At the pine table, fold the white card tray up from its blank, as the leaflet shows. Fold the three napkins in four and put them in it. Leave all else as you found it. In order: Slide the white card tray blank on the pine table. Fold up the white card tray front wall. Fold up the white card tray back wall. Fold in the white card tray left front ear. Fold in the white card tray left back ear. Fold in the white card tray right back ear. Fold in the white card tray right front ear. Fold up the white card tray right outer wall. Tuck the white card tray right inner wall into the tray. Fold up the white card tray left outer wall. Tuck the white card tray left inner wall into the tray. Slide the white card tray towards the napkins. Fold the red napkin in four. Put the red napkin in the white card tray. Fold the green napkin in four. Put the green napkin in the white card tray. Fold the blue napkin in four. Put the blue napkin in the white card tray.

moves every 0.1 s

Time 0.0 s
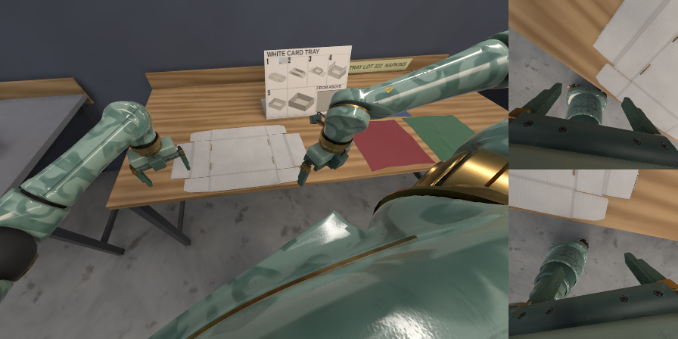C554 R549608323500600499586501552110e612517314 L435614328500600501585500552110e409566260 E469554

hold
B501500499
B504499495
R500500500 L500500500 B507499490
B511498486
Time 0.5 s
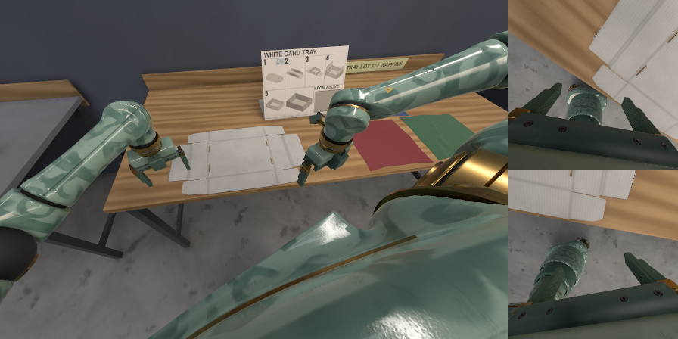C554 R549608323500600499586501552110e612517314 L435614328500600501585500552110e409566260 E469554

B514497482
B517497478
B520497474
B523496470
B524495468
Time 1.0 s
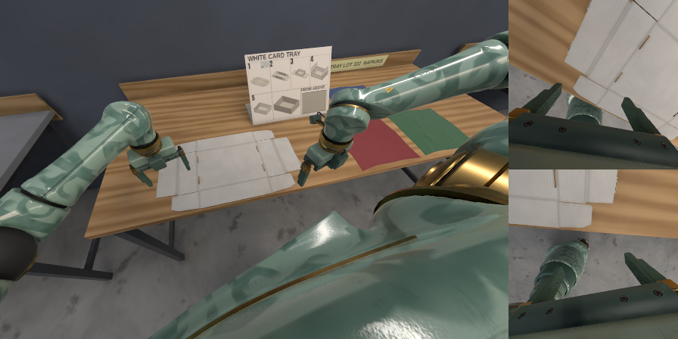C554 R549607323500600499586501552110e612517314 L435614328500600501585500552110e409566260 E469554

B526495467
B527495465
B527494464
B527494464
B527495465
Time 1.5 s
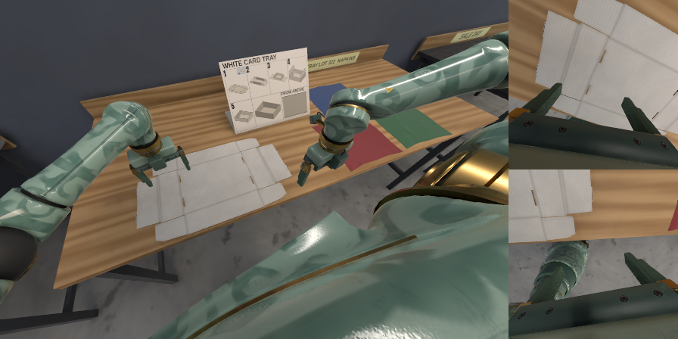C554 R549608323500600499586501552110e612517314 L435614328500600501585500552110e409566260 E469554

B526495466
B525495468
B523496471
B520496474
B517497477
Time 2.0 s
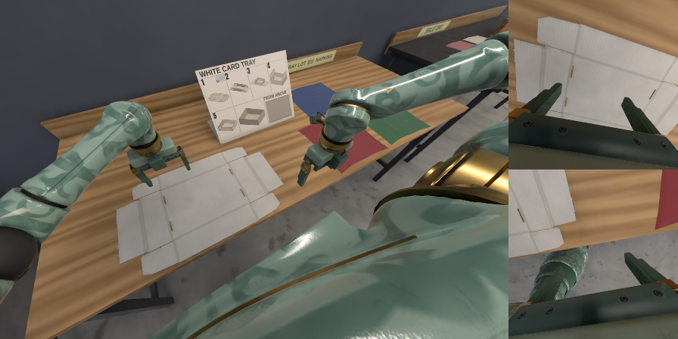C554 R549608323500600499586501552110e611517314 L435614328500600501585500552110e409566258 E469554

B515497480
B512498485
B508499490
B504499494
hold
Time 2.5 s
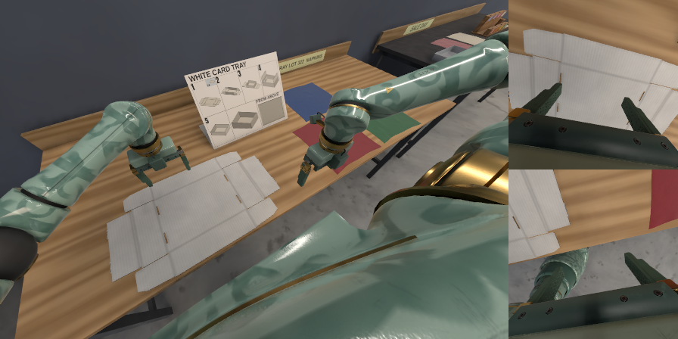C554 R549608323500600499586501552110e612517314 L435614328500600501585500552110e409566260 E469554

hold
hold
hold
E507500
E529500
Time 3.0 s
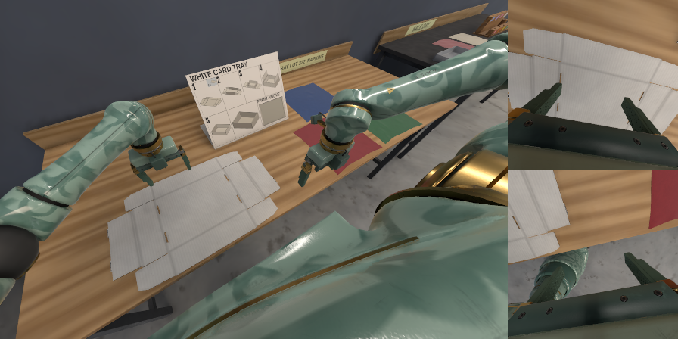C554 R551608323500600499586501550110e613517312 L437614329500600501586500551110e409566262 E470554

E560500
E588501
E600501
E591501
E564500
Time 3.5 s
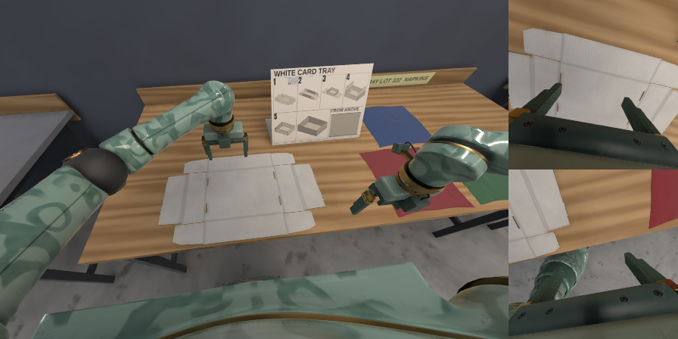C554 R582608296499600499599501511110e635517261 L480614348500600501599500512110e428566297 E493554

hold
hold
hold
hold
hold
hold
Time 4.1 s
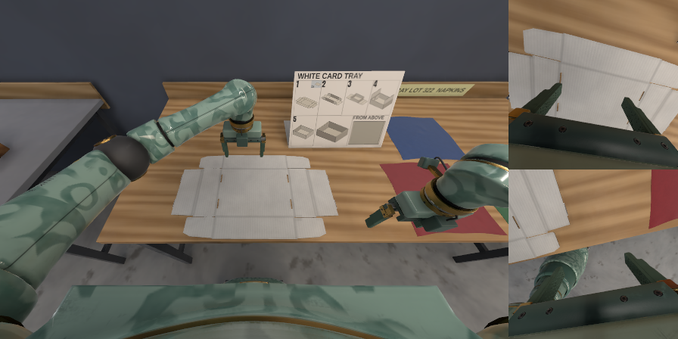C554 R589608286499600499600501500110e638517245 L494614350500600501600500500110e437566305 E500554

L499502501500506500500
L498506502500511500500
L498507503500513499500
L498507503499513499500
L497507503499513500500
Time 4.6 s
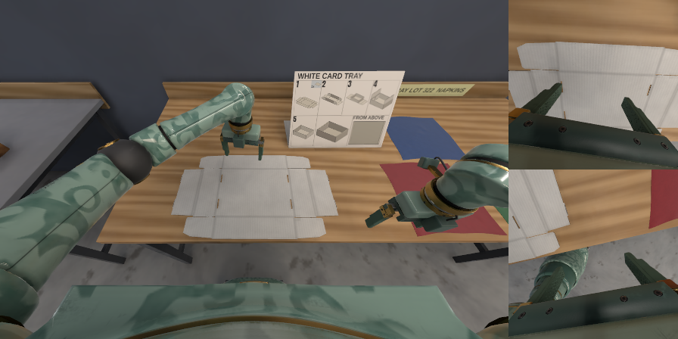C554 R589608286499600499600501500110e638517245 L493617351501600499598499479110e437568305 E500554

L497507503500514500500
L497507503500514500500
L497507503500514500500
L497508503500514499500
L498508503500515499500
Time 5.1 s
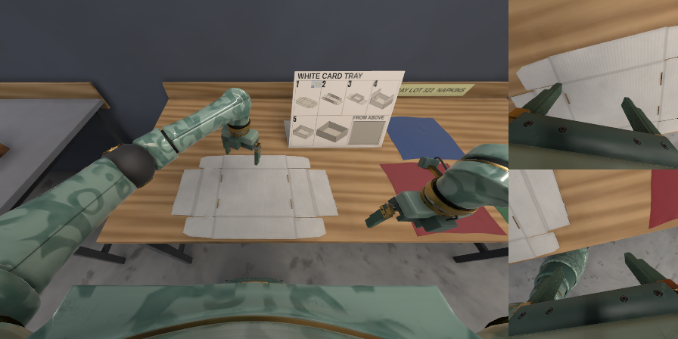C554 R589608286499600499600501500110e638517245 L492622353502600499588498453110e438570304 E500554

L497508504500516500500
L497508504499516500500
L497508504499515499500
L497508503500516499500
L497508503500516500500
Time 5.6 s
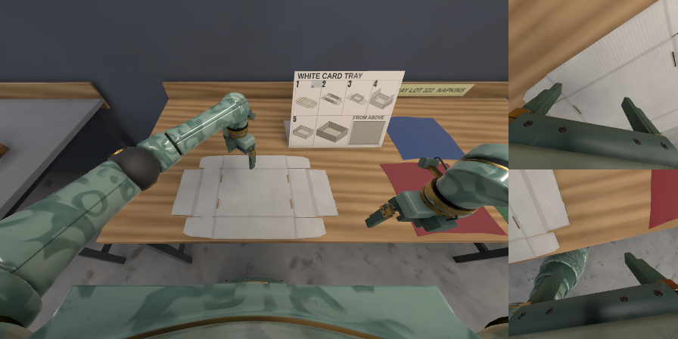C554 R589608286499600499600501500110e638517245 L490626355502600497569497428110e440572303 E500554

L497508504500516500500
L497508504500516499500
L497508504500516499500
L497508504500515500500
L497508503500515500500
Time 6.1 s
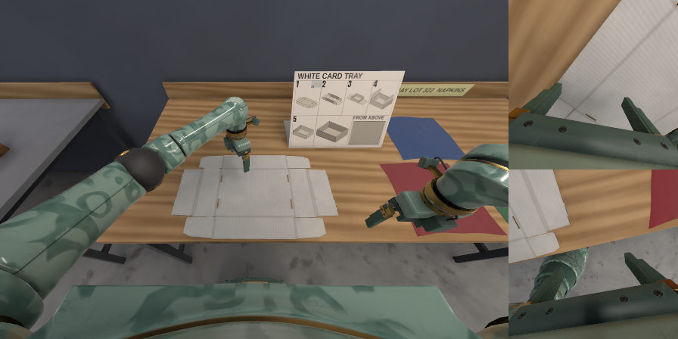C554 R589608286499600499600501500110e638517245 L489631358501600496545496411110e443572303 E500554

L497508503500515499500
L497507503500514499500
L497507503500514500500
L497507503500514500500
L497507503499513500500
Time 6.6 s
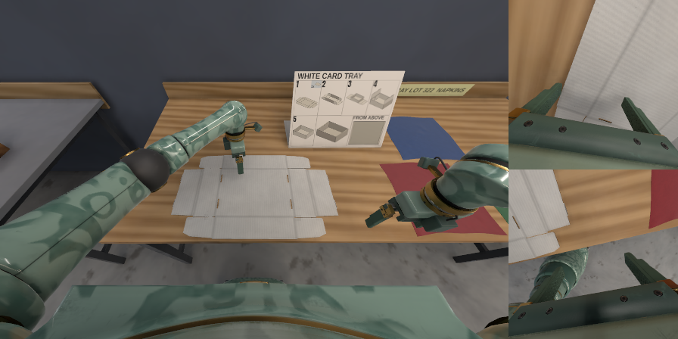C554 R589608286499600499600501500110e638517245 L487636360501600495518495402110e445572303 E500554

L498507503499513500500
L498506503500513500500
L497505503500512499500
L498503502500507499500
L500501501501502500500
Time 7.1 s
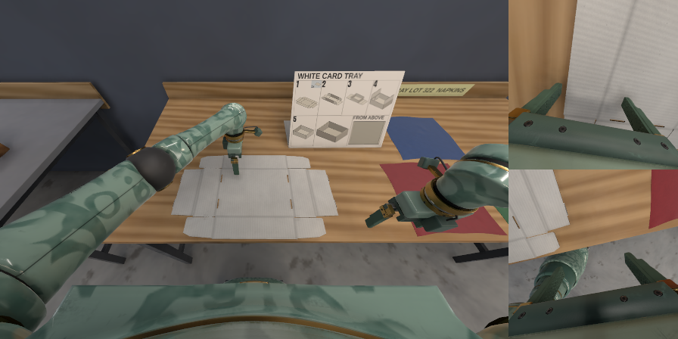C554 R589608286499600499600501500110e638517245 L486639361500600494499494400110e449572303 E500554

hold
hold
hold
R498500500500501501500
R495500500500504503500
R491500501500507506500e501504498
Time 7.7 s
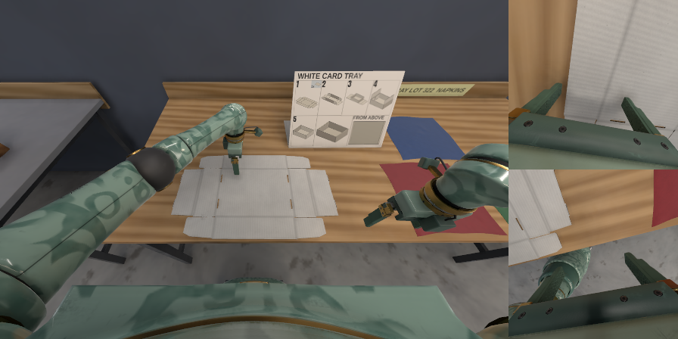C554 R588608286496600499600504495110e638518245 L486639361500600495499495400110e449572303 E500554

R486501502500511509500e502505497
R481501503499516512500e503509496
R476499505498520516500e504512493
R471496508497523519500e504513494
R467493512496527522500e504516494
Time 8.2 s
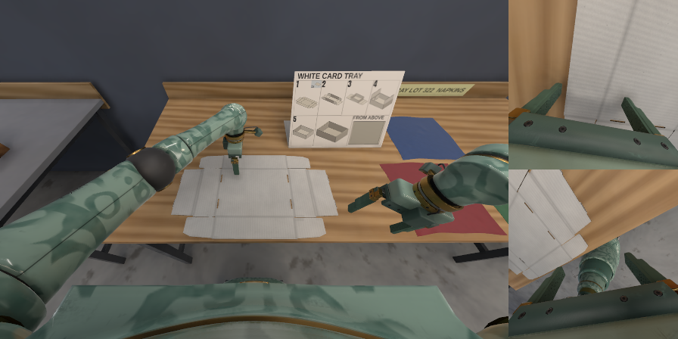C554 R577607289472596501590527464110e640523243 L486639361500600495499495400110e449572303 E500554

R465490517495531526500e503520493
R463485522492534529500e503524494
R462478528489536532500e502526495
R464472534486539536500e501526498
R469468540483541539500e500529498
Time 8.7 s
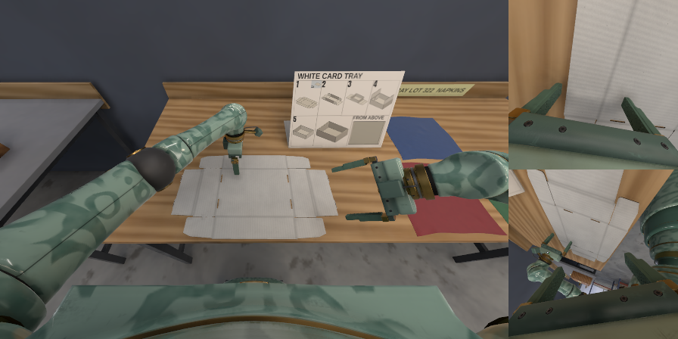C554 R555596305427564523513547413110e641537240 L486639361500600495499495400110e449572303 E500554

R476465546479541542500e499532500
R484463551475540546500e497533504
R493464554472539549500e494534508
R502469556468538551500
R509477557466536553500
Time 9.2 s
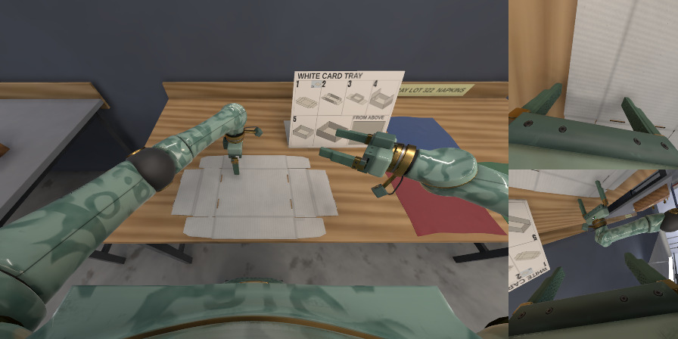C554 R551578334423516562436468430110e639554243 L486639361500600495499495400110e449572303 E500554

R514487555464534554500
R515500552461532555500
R513513547460530555500e482530524
R509526541459528554500e480527526
R502536533458527552500e478524528
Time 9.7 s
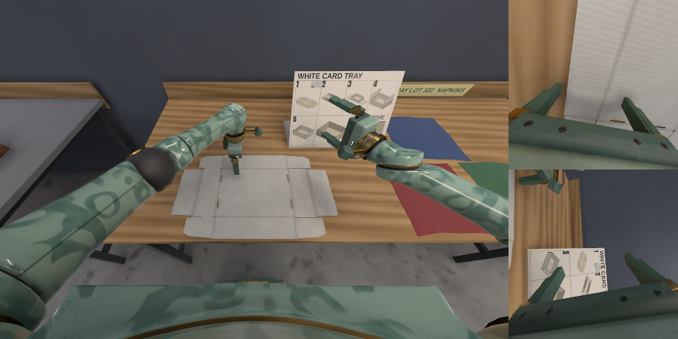C554 R556582358454512588486401506110e630571255 L486639361500600495499495400110e449572303 E500554

R495544523458526548500e477520529
R488549513458526543500e476516529
R481551504458526538500e475513530
R475549494459525532500e474509530
R471544486461524526500e474506529
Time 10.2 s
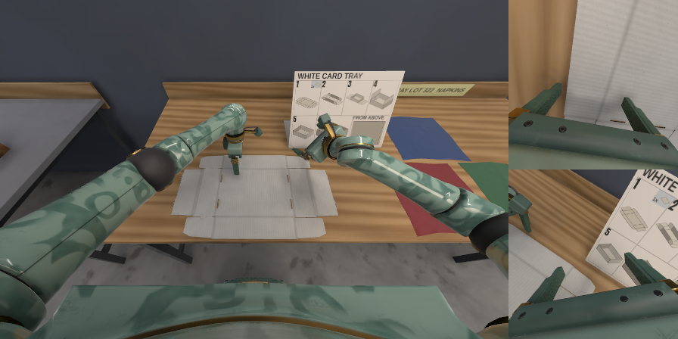C554 R546611363475560576574461555110e616580271 L486639361500600495499495400110e449572303 E500554

R469538479463522521500e474503528
R469532474465521516500e475501527
R470525471468520511500e475499526
R472518469470518506500e475497524
R476512469473515502500e476495522
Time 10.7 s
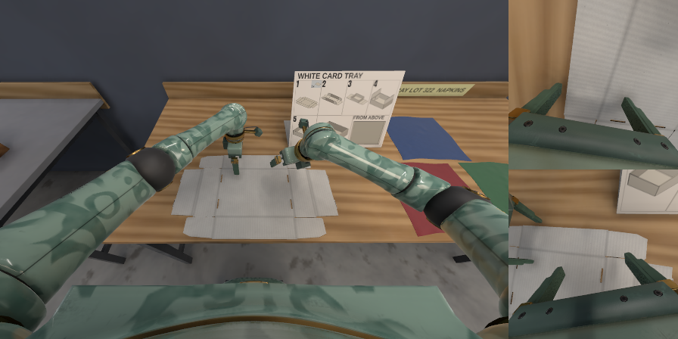C554 R530626348481591538595507529110e603580285 L486639361500600495499495400110e449572303 E500554

R479508471477514500500e477494520
R483504473480512498500
R486500476483510496500
R489498479486509495500
R491497481489507495500
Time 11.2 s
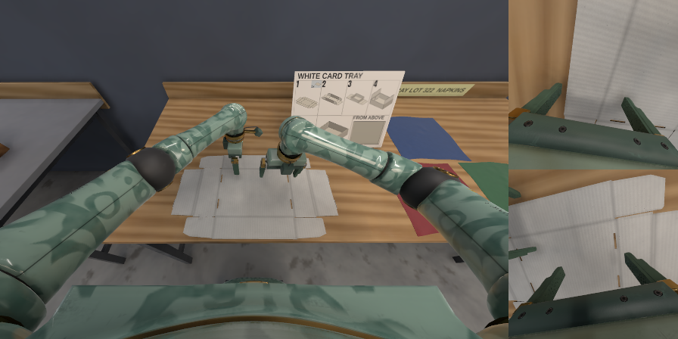C554 R522627334493599510600507506110e592577294 L486639361500600495499495400110e449572303 E500554

R493497485491505495500e487496508
R495497489493504496500e488497506
R496497492495503497500e492497505
R498498494497502498500e495498504
R499499497e497499502
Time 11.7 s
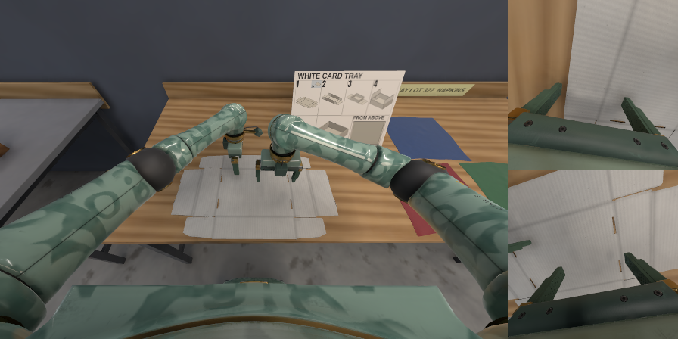C554 R520625330500600500600500499110e586575297 L486639361500600495499495400110e449572303 E500554

Re499499500
R500499499
hold
hold
R500508499500500499493 L500500499
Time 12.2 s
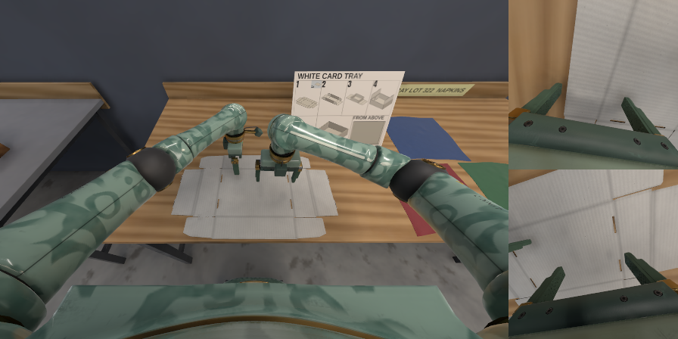C554 R520626330500600500600500500110e586575298 L486639361500600495499495400110e449572303 E500554

R500516499500500499485 L500501499
R499519499 L499502499
R498520498500500501492 L500502499
R498520498 L500502499
R499520498500500500493 L500502499
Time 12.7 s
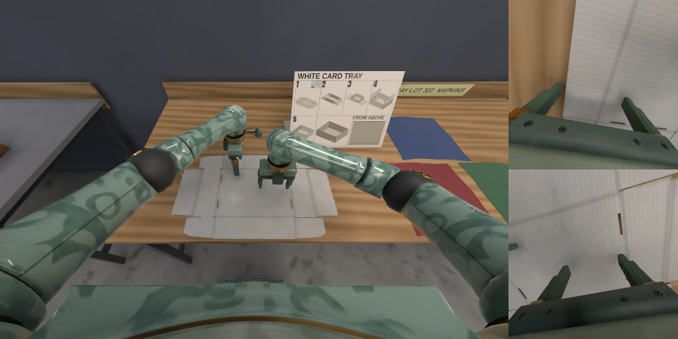C554 R520636329500600500600500500087e584580295 L486640361500600495499495400110e449572302 E500554

R499519499 L500502499
R499517499 L500502499
R500510499 L500501499
hold
hold
hold
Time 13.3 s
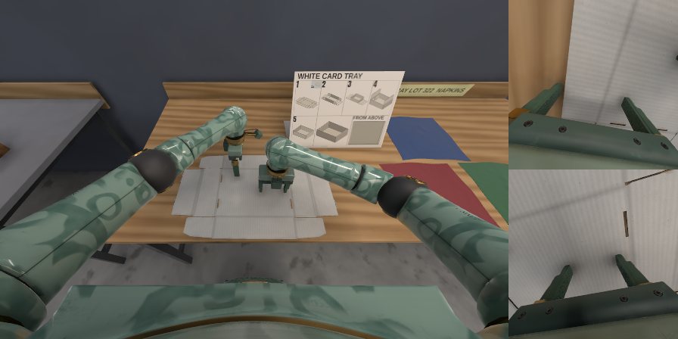C554 R519643329500600500600500500080e583583293 L486641361500600495499495400110e450573302 E500554

R500502499 L500500500
hold
R500503499 L500500500
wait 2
L500501499
L500501498
hold
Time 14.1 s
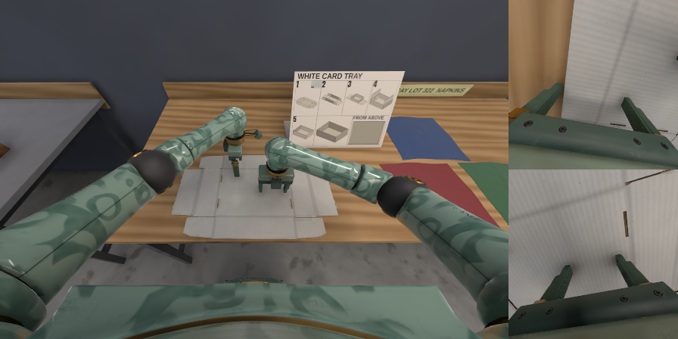C554 R519643329501600500600499500080e583583293 L486641361500600496499496400110e449573302 E500554

L500501498
hold
hold
L500500497
L500500496
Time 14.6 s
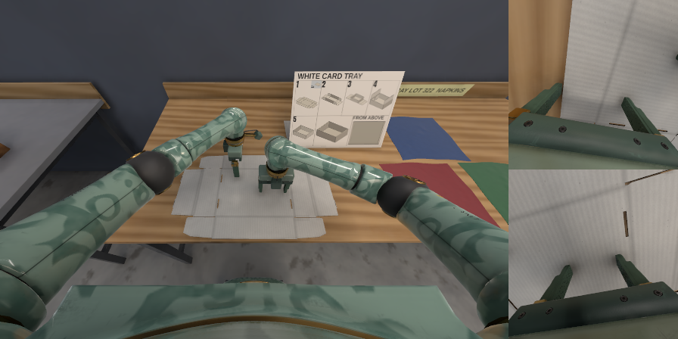C554 R519643329501600500600499500080e583583293 L486641360500600496499496400110e448574302 E500554

L500499496
L500499496
hold
hold
L501498498
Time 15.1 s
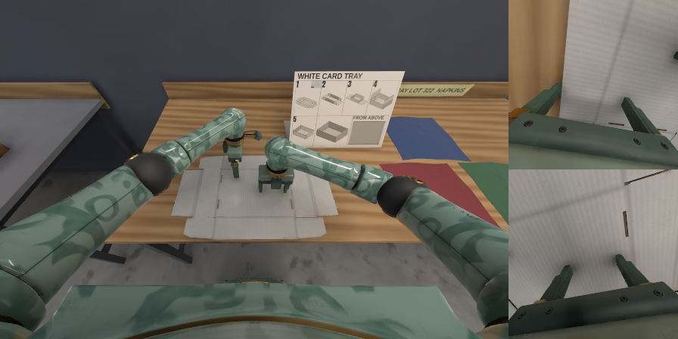C554 R519643329501600500600499500080e583583293 L486641359500600496500495400110e447574302 E500554

L501497498
L501496499
L501495499
L501494499
L501494499
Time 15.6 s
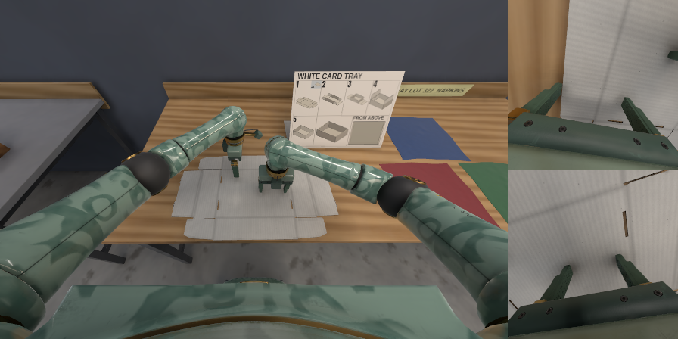C554 R519643329501600500600499500080e583583293 L486639359500600495499495400110e446574302 E500554

L500494499
L500493499
L500493499
L500493498
L500493498
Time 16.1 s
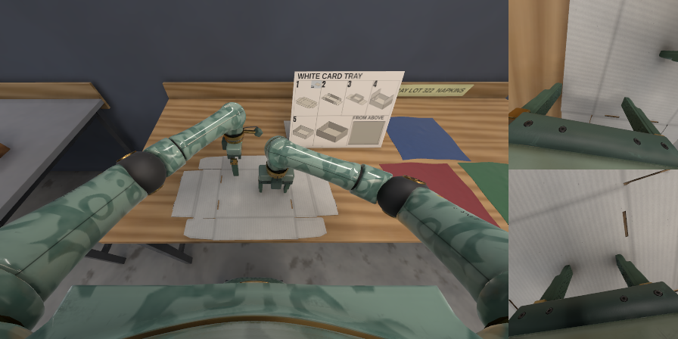C554 R519643329501600500600499500080e583583293 L486635358500600495499495400110e443574302 E500554

L500493498
L500495498
hold
hold
hold
L501503502
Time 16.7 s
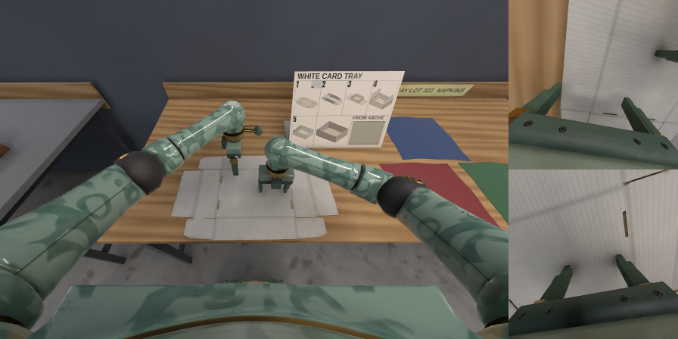C554 R519643329501600500600499500080e583583293 L486634357500600495499495400110e442574302 E500554

R500503500500500500500 L502507504
L502508504
R500504500 L502508504
L501508503
R500504500500500499500 L501509503
